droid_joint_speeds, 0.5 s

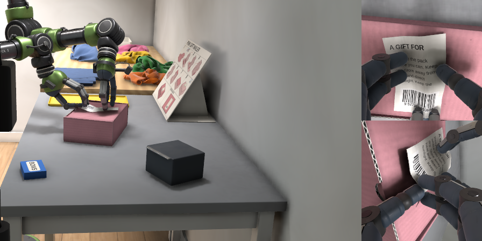R joints -54 -11 106 -15 -85 56, 417 25 880, 85 -3 -53, 53 -2 85, 0, tips 0 -5 143, 12 4 146, -12 5 145. L joints -17 7 96 36 -90 108, 494 34 886, 5 3 -100, -4 -100 -4, 33, tips 0 25 146, 12 -24 147, -12 -24 147. Torso joints 697. Base. Camera 795 -1470 1284, -3 96 -28, 100 6 7

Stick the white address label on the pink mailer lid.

[0.01, 0.01, 0.00, 0.00, -0.02, -0.01, 1.00, 0.000, 0.000, 0.000, 0.000, 0.000, 0.000, 0.000, 0.000, 0.000, 0.00, 0.00, -0.07, 0.00, 0.05, -0.04, 0.74, 0.000, 0.000, 0.000, 0.000, 0.000, 0.000, 0.000, 0.000, 0.000, -0.002, 0.000, 0.000, 0.000]
